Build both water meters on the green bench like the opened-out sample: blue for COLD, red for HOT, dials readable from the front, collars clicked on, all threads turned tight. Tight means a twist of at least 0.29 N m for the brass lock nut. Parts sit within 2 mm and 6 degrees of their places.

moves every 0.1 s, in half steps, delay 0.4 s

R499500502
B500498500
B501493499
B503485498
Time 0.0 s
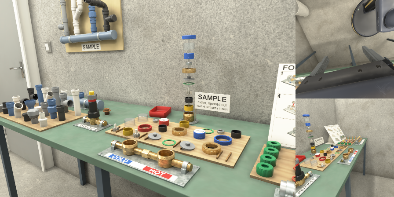C513 R413518339501600500414501551110e342488376

B504477498
R503500499 B505470498
B506464497
B508457495
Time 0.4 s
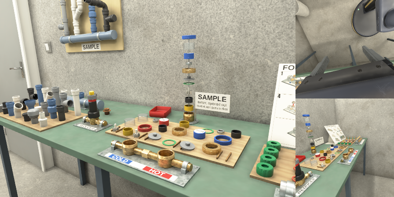C513 R414518338501600500414501551110e343488375

B508451495
B509446495
B510443494
B511438494
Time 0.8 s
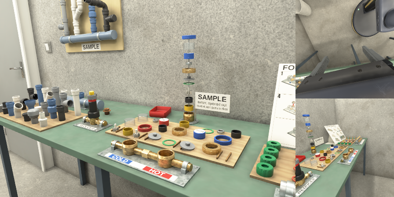C513 R427518332501600500414501552110e355488371

B511435494
B511433493
B511431493
B512429493
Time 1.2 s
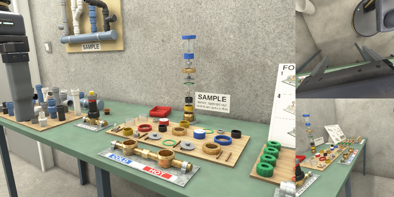C513 R449518321501600500415501553110e377488362

B512429493
B512431493
B511433494
B511434494
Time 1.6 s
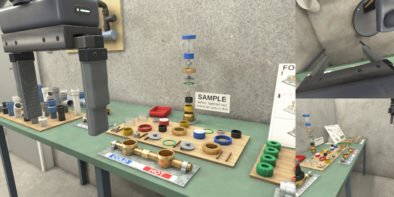C513 R476518307501600500416501555110e404488349

B511436494
B510441494
B509447495
B508451495
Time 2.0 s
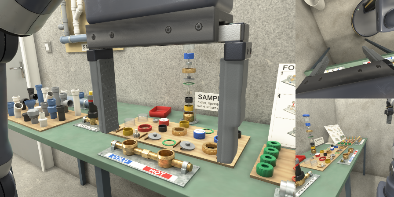C513 R503518293501600500418501557110e432489336

B507457496
B507462496
B505470497
B504477498
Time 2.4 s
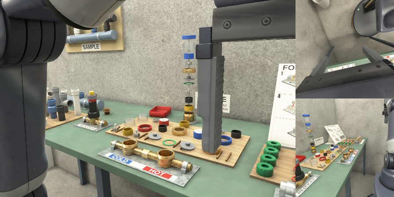C513 R526518280500600500419500558110e457488324

B503484498
B502492499
hold
hold
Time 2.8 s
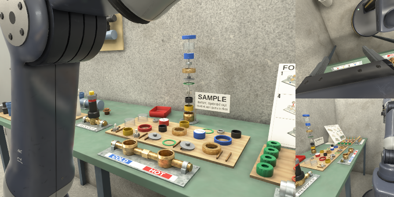C513 R539518272500600500419500559110e472488317

hold
hold
R495498522
R493498548
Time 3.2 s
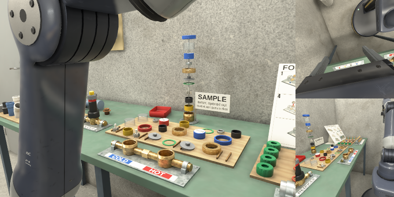C513 R542518271501600500419501559110e476488315

R488496582
R483496609
R478494627
R480496627
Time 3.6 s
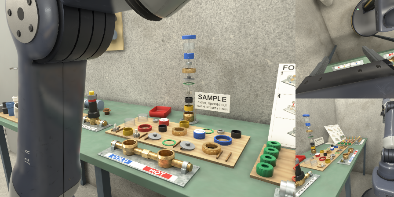C513 R541518274501600500419501559110e475488316

R479496629
R479496634
R480498632
R482498628
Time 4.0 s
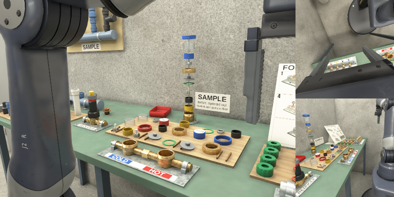C513 R538517298501600499419501559110e464483327

R481496630
R480498632
R480498632
R482498628
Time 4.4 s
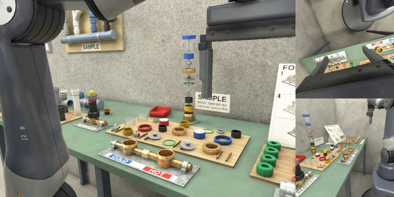C513 R534517326501600499419501559110e453481334

R482498633
R482500633
R482500624
R483498613
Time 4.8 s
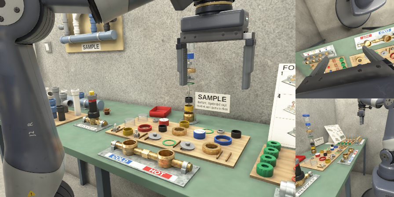C513 R529516354501600499419501559110e450481336

R489498585
R494500558
R497500530
R498500517
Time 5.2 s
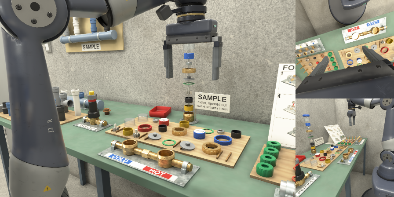C513 R525516382501600499419501559110e454481340

hold
hold
R501498498
R501498498499500502500
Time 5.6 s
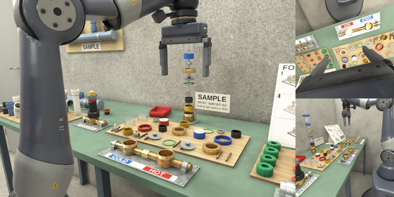C513 R524516393501600500419500559110e459482345

hold
R500500500500500500500
hold
hold
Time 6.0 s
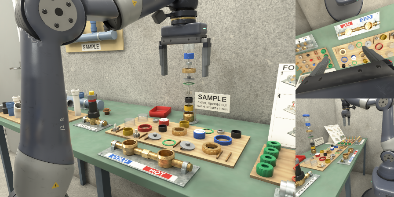C513 R524516394500600500419500559110e459483345

Re496492498
hold
Re496482495
R499502497e494476494
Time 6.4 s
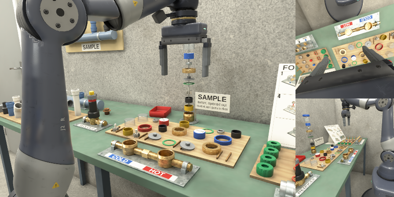C513 R524516394500600500419500559110e459483346

Re494470494
R500502500e494470494
Re496466495
Re494462494
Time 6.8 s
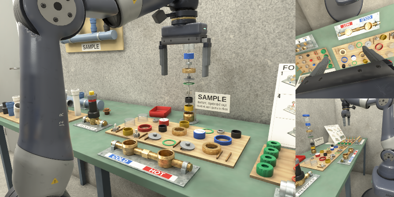C513 R524516394500600500419500559110e459480345

Re494460494
Re496458495
Re495458497
Re496458498
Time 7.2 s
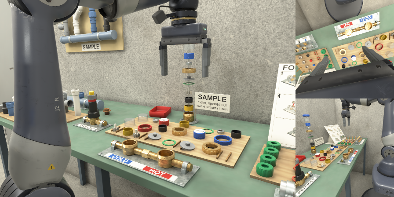C513 R524516394500600500419500559110e457474344

Re496458498
R499500497e498458499
Re498458499
Re500458500
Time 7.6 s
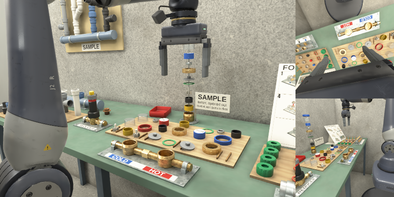C513 R524516394500600500419500559110e456465343

Re502458501
Re504458502
Re504458502
Re504462502
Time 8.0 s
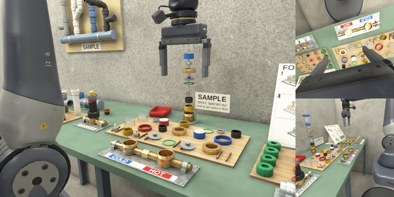C513 R524516394500600500419500559110e456455343

Re504466502
R498498499e504472502
Re504476502
Re504480502
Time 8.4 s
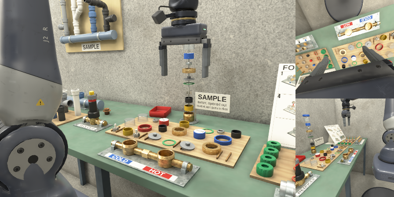C513 R524516394500600500419500559110e457446344

hold
R501498498e502490501
Re502492501
hold
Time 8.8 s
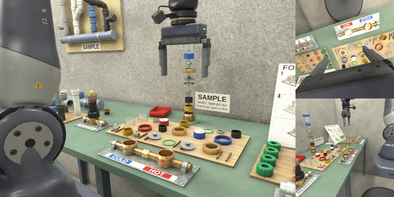C513 R524516394500600500419500559110e458440344

hold
hold
R489508512500494500460
R477524526500490500460
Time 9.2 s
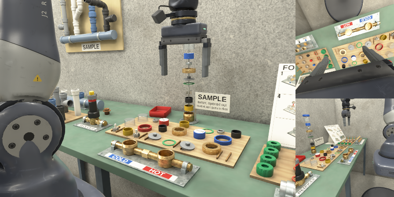C513 R524516394500600500419500559110e458437345

R460544546500488500460
R447558562500484500460
R438568574500482500466
R436572577502482501500
R433576580502480501500
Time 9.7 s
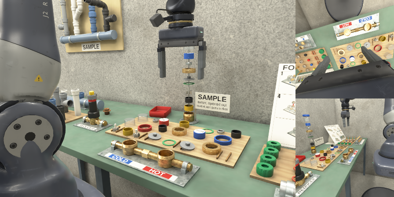C513 R521519397500600500417500556098e458438346

R434574578502478501500
R434574578502478501500
R434572578503478499500
R434572578503478499500
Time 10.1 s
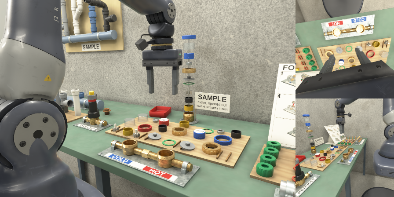C513 R509533412500600499411500545062e460439353

R435572579502478501500
R441568573500480500500
R444562568500480500500
R459544548502482501500
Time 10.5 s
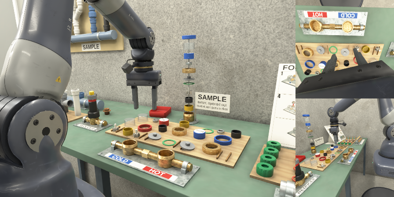C513 R494550429500600500405500530055e462444368

R475528530502484501500
R488512514502486501500
R494506508502488501500
hold
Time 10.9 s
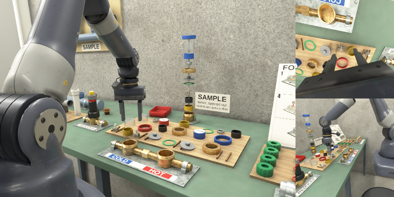C513 R481565446501600499401501515055e461452384

hold
hold
hold
hold
